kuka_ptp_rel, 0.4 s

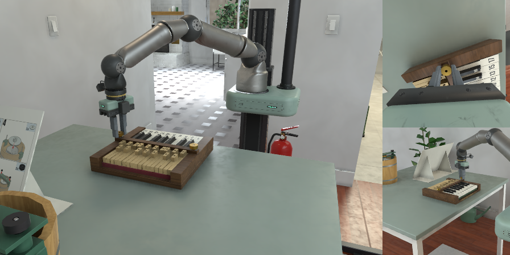R joints 35 65 19 50 -18 68 -94, 663 -324 84, 0 0 -100, -96 27 0, 24. Torso joints 492. Base. Camera 1494 266 464, -87 -34 -34, -37 93 0

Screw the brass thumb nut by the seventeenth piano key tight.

PTP_REL {A1 -2.63, A2 -0.67, A3 -6.83, A4 0.08, A5 6.82, A6 -0.71, A7 43.86}
GRIP(13.3)
